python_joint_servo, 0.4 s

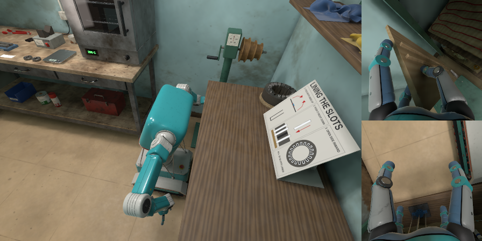R joints -26 91 -26 127 52 -46 18, 103 -470 358, -25 1 -97, 86 45 -22, 126, tips 0 -73 123, 72 0 123, 0 72 123, -72 0 123. L joints 32 41 4 102 42 -61 91, 640 382 538, 77 -19 -61, -23 -97 1, 3, tips 0 5 122, 75 0 122, 0 -12 122, -87 0 116. Torso joints 93. Base. Camera 271 -837 1605, -11 70 -71, 98 19 3
right.servo_j([-0.458, 1.596, -0.451, 2.224, 0.908, -0.795, 0.306])
right.gripper.move(0.126)
right.move_thumb(0.000, -0.073, 0.123)
right.move_index(0.072, 0.000, 0.123)
right.move_middle(0.000, 0.072, 0.123)
right.move_ring(-0.072, 0.000, 0.123)
left.servo_j([0.554, 0.711, 0.076, 1.787, 0.725, -1.060, 1.590])
left.gripper.move(0.003)
left.move_thumb(0.000, 0.005, 0.122)
left.move_index(0.075, 0.000, 0.122)
left.move_middle(0.000, -0.012, 0.122)
left.move_ring(-0.087, 0.000, 0.116)
torso.move(0.093)
base.move(0.000, 0.000, 0.000)

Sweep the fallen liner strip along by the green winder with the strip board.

right.servo_j([-0.458, 1.595, -0.451, 2.223, 0.907, -0.794, 0.305])
left.servo_j([0.544, 0.727, 0.094, 1.826, 0.736, -1.086, 1.605])
left.gripper.move(0.000)
left.move_thumb(0.000, -0.019, 0.103)
left.move_middle(0.000, 0.021, 0.094)
left.move_ring(-0.084, 0.000, 0.118)
